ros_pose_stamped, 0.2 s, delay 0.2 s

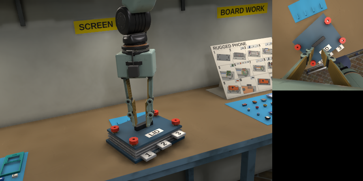R 201 -628 915, 1 0 -100, -86 51 0, 37. Base. Camera 442 106 1277, -29 -91 -31, -94 33 -9
pose: {position: {x: 0.2008, y: -0.6282, z: 0.9151}, orientation: {x: -0.495, y: 0.869, z: -0.002, w: 0.002}}
gripper: {position: 0.0367}
base: {forward: 0.0000, left: 0.0000, turn_left: 0.000}

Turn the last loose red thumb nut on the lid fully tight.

pose: {position: {x: 0.1804, y: -0.6512, z: 0.9142}, orientation: {x: -0.742, y: 0.671, z: -0.002, w: -0.002}}
